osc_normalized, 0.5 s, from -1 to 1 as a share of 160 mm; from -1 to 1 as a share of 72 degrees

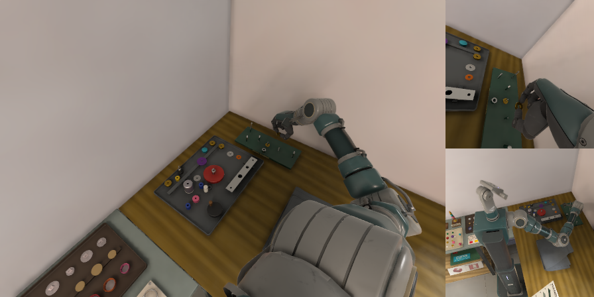R 348 -639 113, 1 -1 -100, 95 -31 2, 6, tips 18 33 107, 18 62 108, 6 45 63, -10 43 56, -22 41 51. Base. Head -46 48. Camera 106 -63 682, 47 -48 -75, -72 -70 0

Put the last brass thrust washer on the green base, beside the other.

[-0.063, -0.075, -0.237, 0.000, 0.000, 0.000, 1.00, 0.000, 0.000, 0.000, 0.000, 0.000, 0.000, 0.000, 0.000, 0.000, 0.000, 0.000, 0.000, 0.000, 0.000, 0.000, 0.000, 0.000, 0.000, 0.000, 0.000]
